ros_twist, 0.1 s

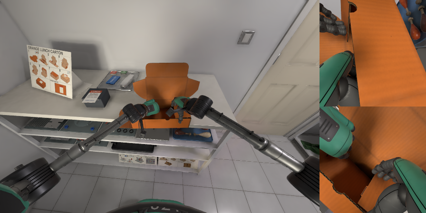R 504 -60 981, 19 6 -98, 93 31 20, 89, tips 16 -5 124, 21 99 125, 4 100 125, -12 100 122, -28 98 105. L 552 86 934, 63 26 -73, -42 91 -3, 0, tips 17 -40 106, 19 -54 108, 6 -46 61, -10 -43 56, -22 -42 51. Base. Head 3 43. Camera 91 5 1426, 71 4 -70, 6 -100 0

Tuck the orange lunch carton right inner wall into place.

right_twist: {linear: {x: 0.000, y: 0.000, z: 0.000}, angular: {x: 0.00, y: 0.00, z: 0.00}}
right_gripper: {position: 0.087}
right_thumb: {thumb_x: 0.001, thumb_y: -0.009, thumb_z: 0.000}
right_index: {index_x: 0.000, index_y: 0.000, index_z: 0.000}
right_middle: {middle_x: 0.000, middle_y: 0.000, middle_z: 0.000}
right_ring: {ring_x: 0.000, ring_y: 0.000, ring_z: 0.000}
right_little: {little_x: 0.000, little_y: 0.000, little_z: 0.000}
left_twist: {linear: {x: 0.000, y: 0.000, z: 0.000}, angular: {x: 0.00, y: 0.00, z: 0.00}}
left_gripper: {position: 0.000}
left_thumb: {thumb_x: 0.000, thumb_y: 0.000, thumb_z: 0.000}
left_index: {index_x: 0.000, index_y: 0.000, index_z: 0.000}
left_middle: {middle_x: 0.000, middle_y: 0.000, middle_z: 0.000}
left_ring: {ring_x: 0.000, ring_y: 0.000, ring_z: 0.000}
left_little: {little_x: 0.000, little_y: 0.000, little_z: 0.000}
cmd_vel: {linear: {x: 0.000, y: 0.000}, angular: {z: 0.00}}
head: {pan: 0.00, tilt: 0.00}
